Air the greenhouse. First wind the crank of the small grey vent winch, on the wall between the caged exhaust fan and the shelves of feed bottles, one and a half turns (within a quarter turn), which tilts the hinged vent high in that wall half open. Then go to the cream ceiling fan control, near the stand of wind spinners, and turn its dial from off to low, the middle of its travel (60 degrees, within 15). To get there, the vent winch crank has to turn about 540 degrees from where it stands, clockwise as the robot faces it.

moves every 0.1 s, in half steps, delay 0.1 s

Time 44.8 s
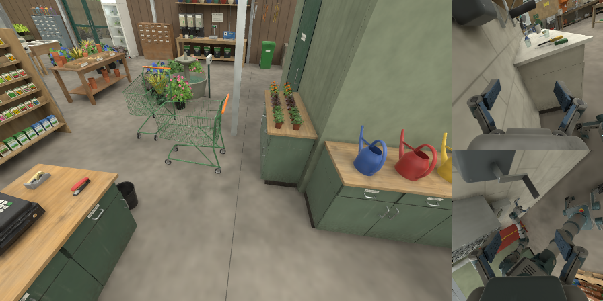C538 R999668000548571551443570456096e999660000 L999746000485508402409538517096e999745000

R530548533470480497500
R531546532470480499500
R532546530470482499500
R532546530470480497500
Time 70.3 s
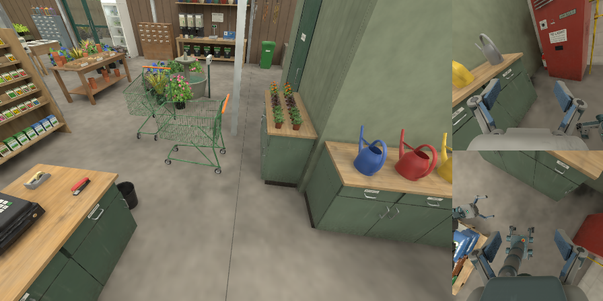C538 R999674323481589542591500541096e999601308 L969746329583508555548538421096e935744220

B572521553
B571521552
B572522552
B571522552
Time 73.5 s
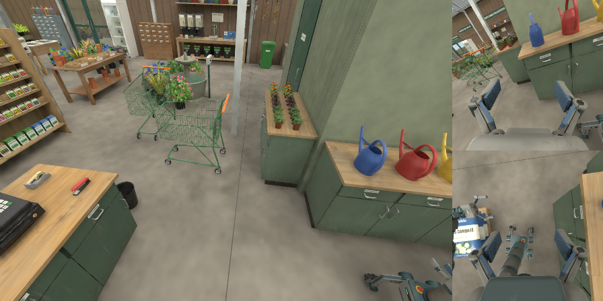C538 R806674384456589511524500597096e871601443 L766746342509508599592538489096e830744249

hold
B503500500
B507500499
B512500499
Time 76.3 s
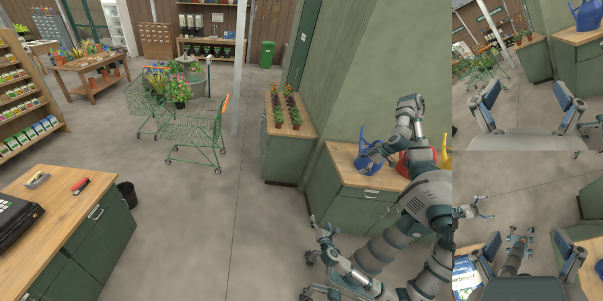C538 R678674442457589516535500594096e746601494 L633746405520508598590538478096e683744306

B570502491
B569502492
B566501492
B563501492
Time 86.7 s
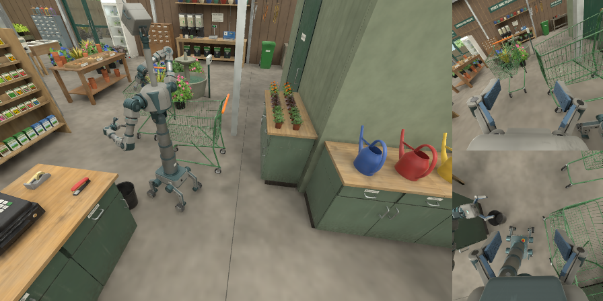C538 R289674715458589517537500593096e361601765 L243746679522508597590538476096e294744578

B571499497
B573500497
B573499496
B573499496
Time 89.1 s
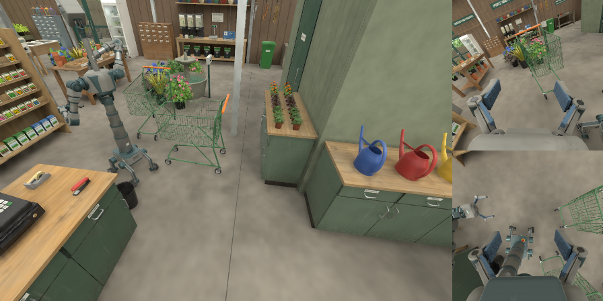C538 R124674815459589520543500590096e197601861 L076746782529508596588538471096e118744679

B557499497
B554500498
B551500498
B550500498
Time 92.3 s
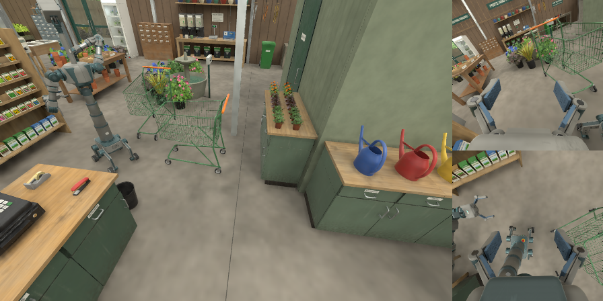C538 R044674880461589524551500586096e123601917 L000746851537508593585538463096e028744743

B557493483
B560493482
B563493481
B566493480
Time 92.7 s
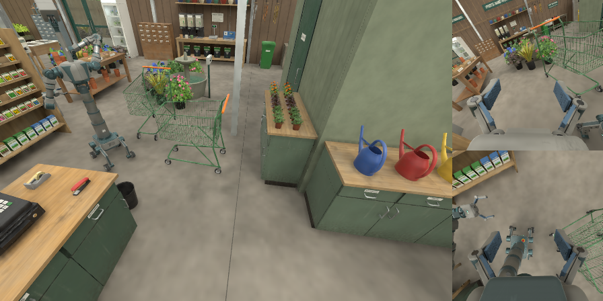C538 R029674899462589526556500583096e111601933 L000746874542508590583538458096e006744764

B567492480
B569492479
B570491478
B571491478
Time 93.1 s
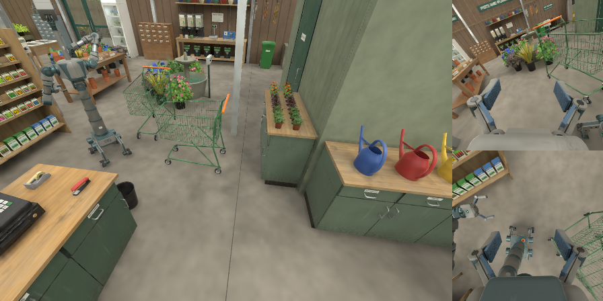C538 R011674927464589528561500579096e093601957 L000746905548508587579538452096e000744797

B573491478
B573492478
B574492478
B574491478
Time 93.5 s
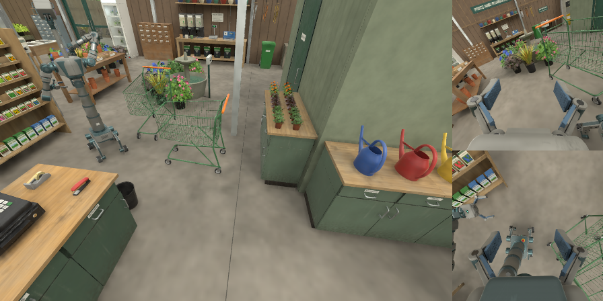C538 R000674952466589530566500575096e083601974 L000746933554508584576538448096e000744820

B573491478
B572491478
B570492478
B571492479
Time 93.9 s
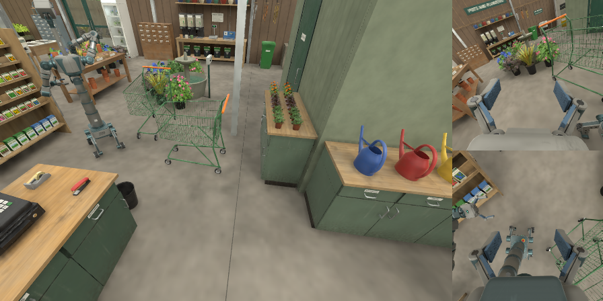C538 R000674984468589533572500570096e068601999 L000746969560508580572538442096e000744860

B569492479
B566492480
B563493481
B561493481
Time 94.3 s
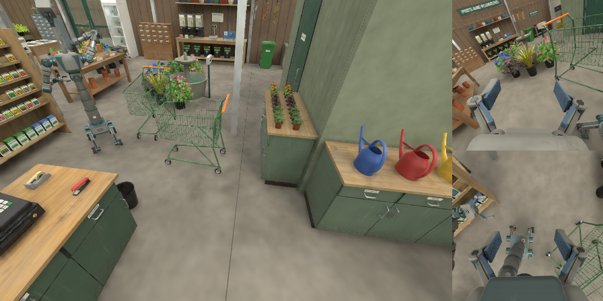C538 R000674999470589535576500565096e059601999 L000746999565508576568538438096e000744890

B559493482
B556494483
B551494485
B548494486
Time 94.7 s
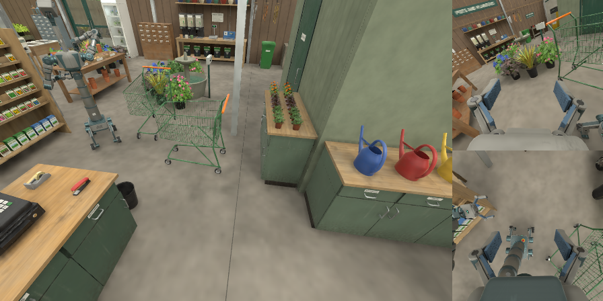C538 R000674999472589536579500561096e052601999 L000746999569508572565538434096e000744917

B544495486
B540496487
B536496489
B533496491
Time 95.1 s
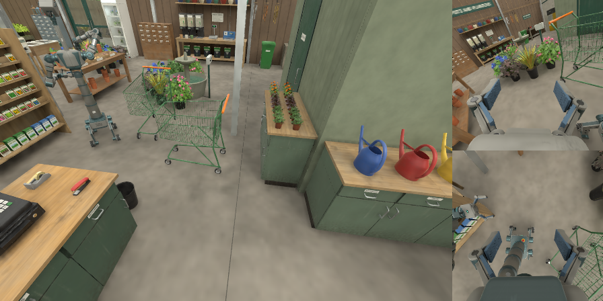C538 R000674999474589537581500558096e049601999 L000746999571508570562538432096e000744932

B528497492
B523498493
B518498494
B513499496
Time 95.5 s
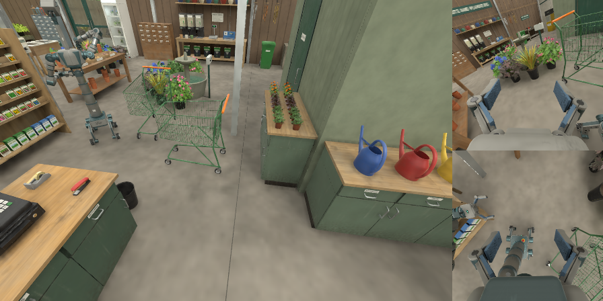C538 R000674999475589538583500556096e046601999 L000746999573508568561538430096e000744948

B509499497
hold
B503499501
B506498503
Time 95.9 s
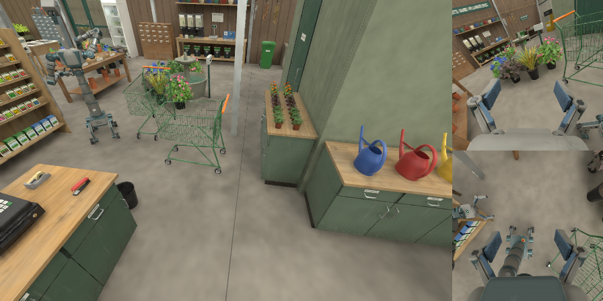C538 R000674999475589538583500555096e045601999 L000746999574508567560538429096e000744951

B510496505
B515494508
B521492511
B526490513
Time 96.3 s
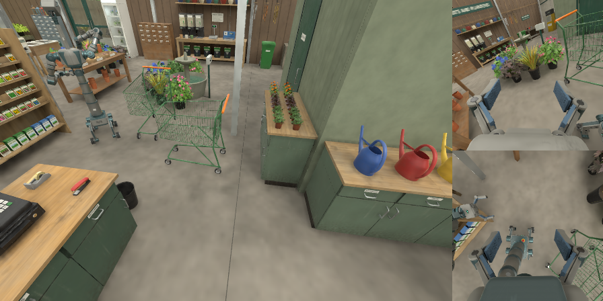C538 R000674999474589538582499557096e042601999 L000746999572508569562538431096e000744956

B531489515
B535488517
B539486519
B543484521
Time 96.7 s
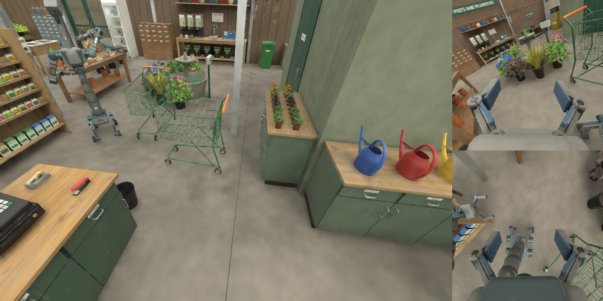C538 R000674999473589537580500560096e037601999 L000746999569508572564538433096e000744964

B548483523
B551482525
B555481526
B557480528
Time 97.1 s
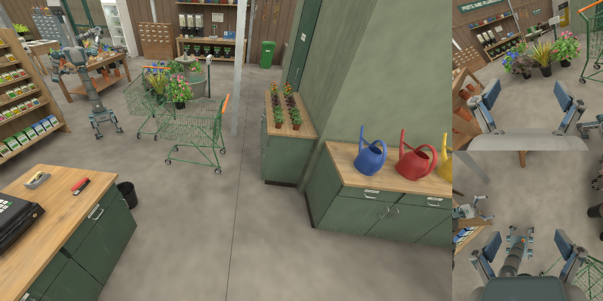C538 R000674999470589535575500566096e022601999 L000746999563508577569538439096e000744985

B559479529
B562478530
B566478532
B567477533
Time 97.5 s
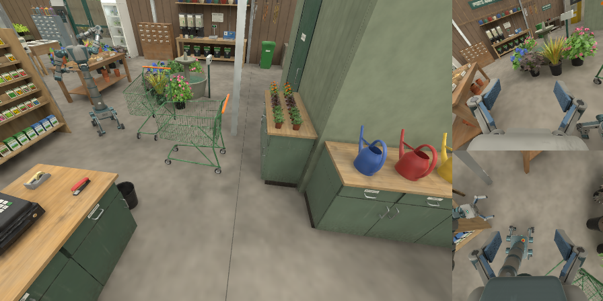C538 R000674999467589532569500572096e009601999 L000746999557508582574538444096e000744999

B568477533
B569476533
B569476533
B569476534
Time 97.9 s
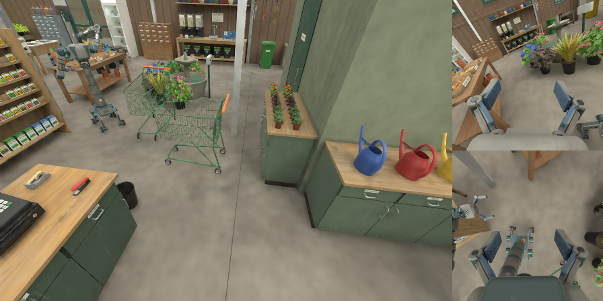C538 R000674999464589528562500579096e000601999 L000746999549508587579538452096e000744999

B570476534
B569476533
B568477533
B567477533
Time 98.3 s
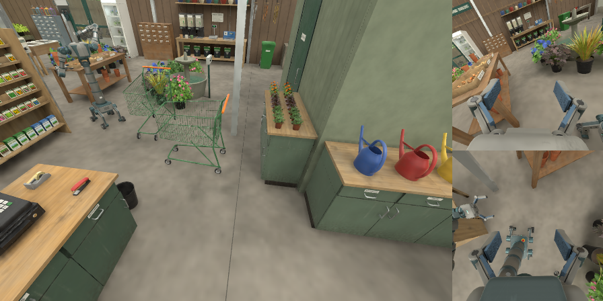C538 R000674999461589524552500585096e000601999 L000746999538508592584538462096e000744999

B566477532
B563478531
B560479529
B559480528
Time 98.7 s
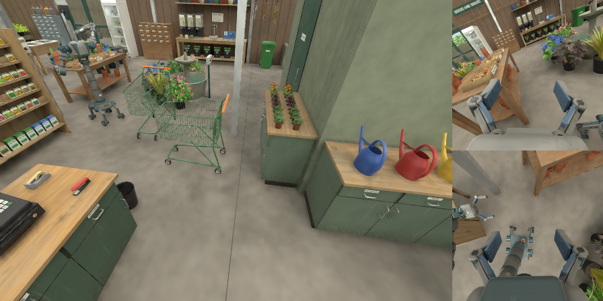C538 R000674999459589520545500589096e000601999 L000746999530508595587538469096e000744999

B555481527
B552482525
B548483524
B544484522
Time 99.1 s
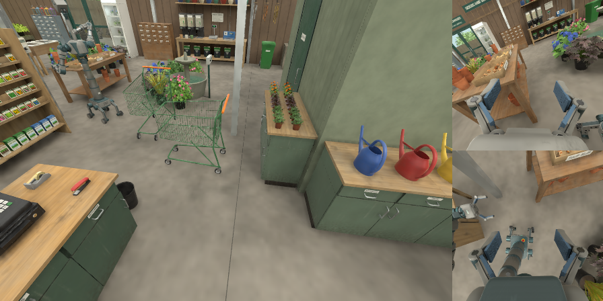C538 R000674999458589517536500593096e000601999 L000746999521508597590538477096e000744999

B540485520
B537487518
B532489515
B527490513
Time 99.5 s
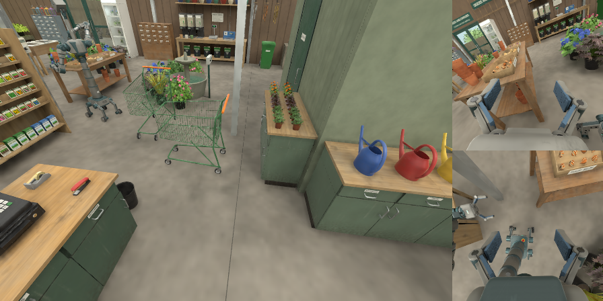C538 R000674999457589514531500595096e000601999 L000746999516508598591538482096e000744999

B523491511
B518493509
B513495507
B508497504
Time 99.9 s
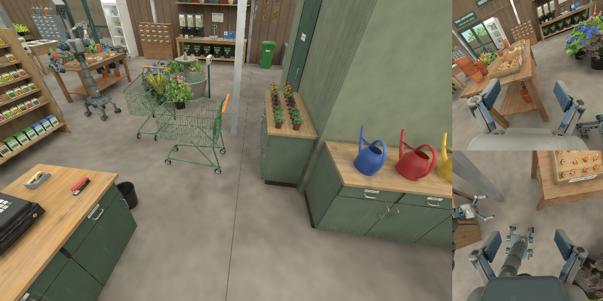C538 R000674999456589513528500596096e000601999 L000746999513508599591538485096e000744999

hold
hold
hold
L494484488497498508500
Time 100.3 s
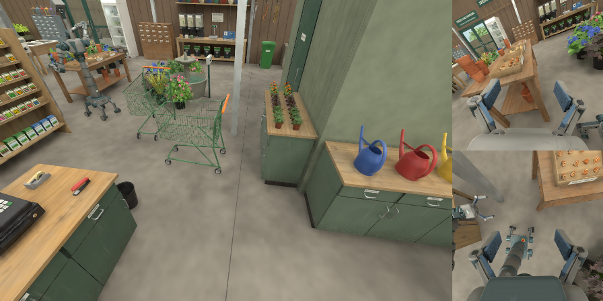C538 R000674999456589513527500596096e000601999 L000746999512508599592538486096e000744999

L484472478491494515500
L479460468488492521500
L477452462488490526500
L475446458485488529500
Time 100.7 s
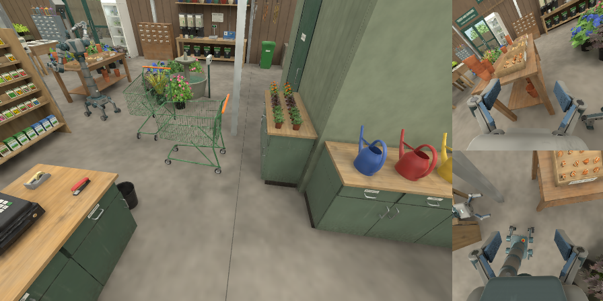C538 R000674999456589513527500596096e000601999 L000739999506516599587548487096e000741999

L473446456484488531500
L470444457484490531500
L469444455484490531500
L469444455485488532500
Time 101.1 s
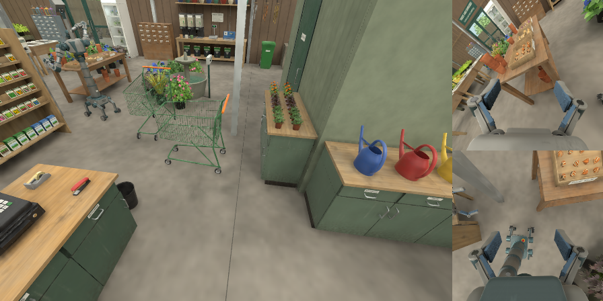C538 R000674999456589513527500596096e000601999 L000728999493529596575565486096e000734999

L469442455485488532500
L470444457484488531500
L469444458484488531500
L466444459484488531500
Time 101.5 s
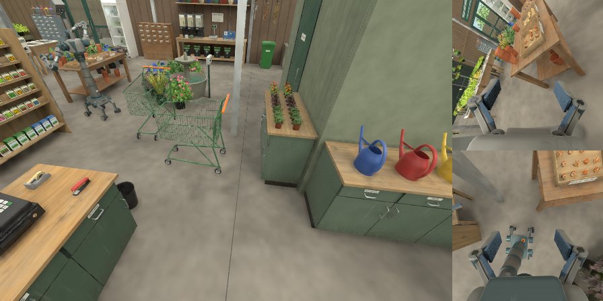C538 R000674999456589513527500596096e000601999 L000717999478536591561578484096e000728999

L466442459483488532500
L468444457484488533500
L468444457485488532500e488478486
L465444457484488531500
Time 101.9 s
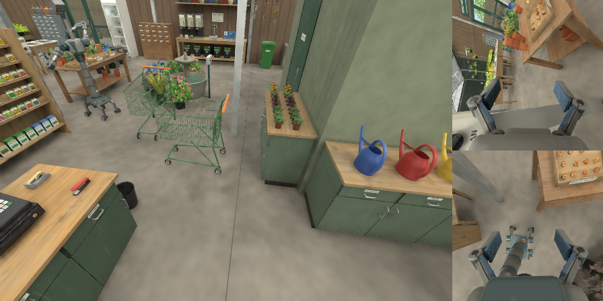C538 R000674999456589513527500596096e000601999 L000704999459539582540589477096e000720999

L464444459484488531500
L462444460484488531500
L462444460483488532500
L461444462483488532500
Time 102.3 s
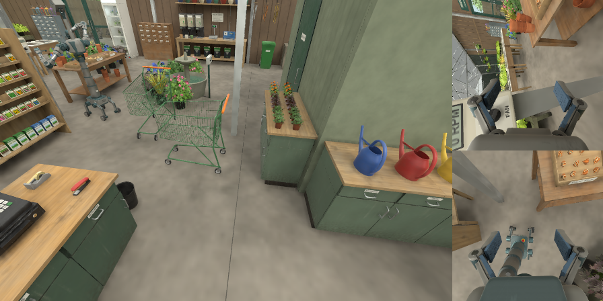C538 R000674999456589513527500596096e000601999 L000692999444538573521592468096e000714999

L458444462485486532500
L455446463485486532500
L453450466484488531500
L454454472485488529500
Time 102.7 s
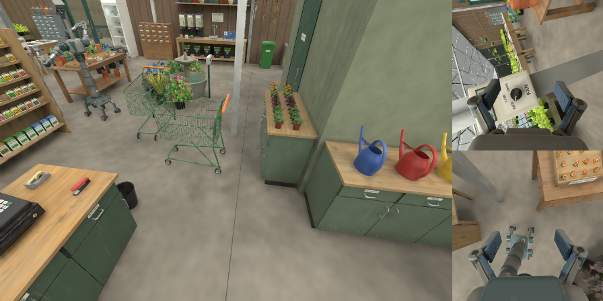C538 R000674999456589513527500596096e000601999 L000682999430532564505591459096e000710999

L456462478489490524500
L457474490493494515500
L461482495
L477488500
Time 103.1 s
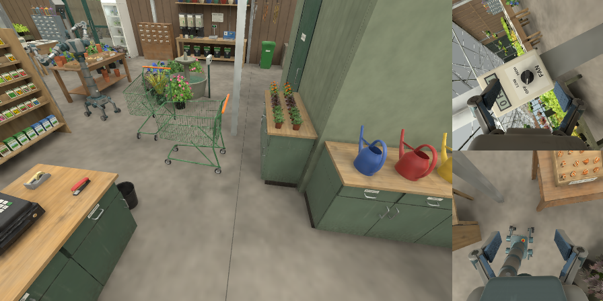C538 R000674999456589513527500596096e000601999 L000674999421525556492586450096e000705999

L496494502500500500500
hold
hold
hold
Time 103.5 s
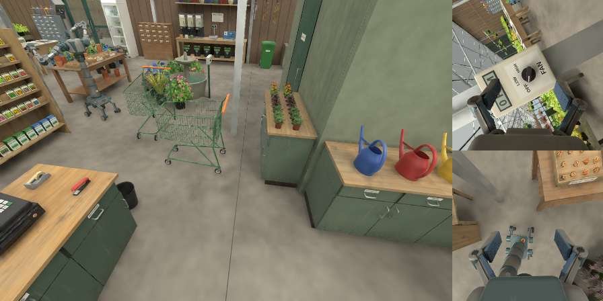C538 R000674999456589513527500596096e000601999 L000674999421525556492586450096e000704999

hold
L505496504
hold
L506494502
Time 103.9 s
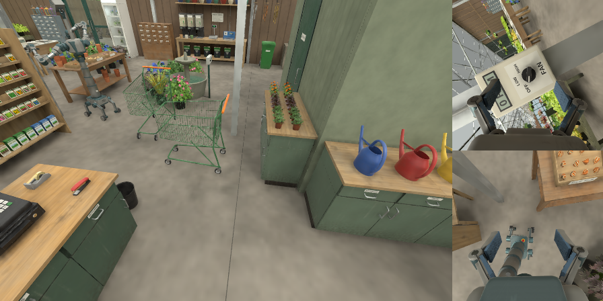C538 R000674999456589513527500596096e000601999 L000674999421525556492587450096e000704999

hold
hold
L486504512500500500479
L467512523500500500460
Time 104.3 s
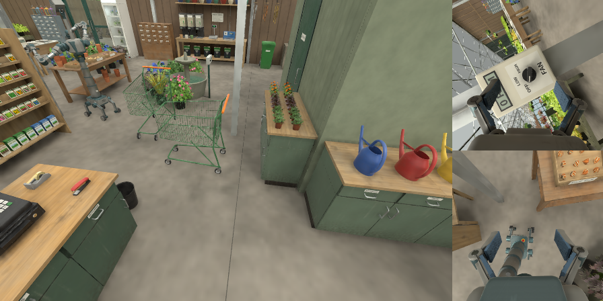C538 R000674999456589513527500596096e000601999 L000674999421525556492587450092e000704999

L452512526500500500462
L447508522500500500460
L458502515502500501475
L470498509
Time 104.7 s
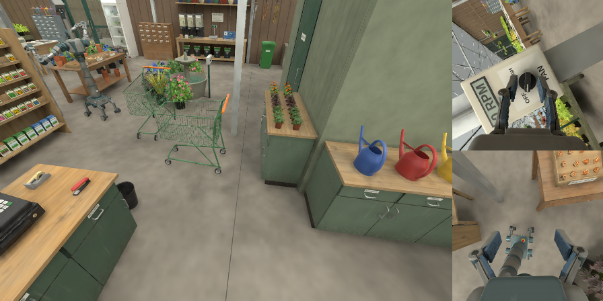C538 R000674999456589513527500596096e000601999 L000677999422525557492587451033e000705999

L486496505499500502500
hold
hold
L504496501500500500466
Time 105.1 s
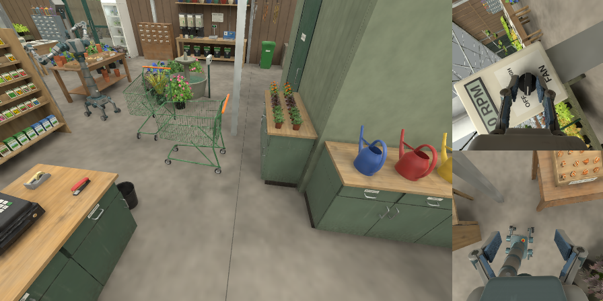C538 R000674999456589513527500596096e000601999 L000677999422525557492586450033e000705999

hold
hold
hold
hold
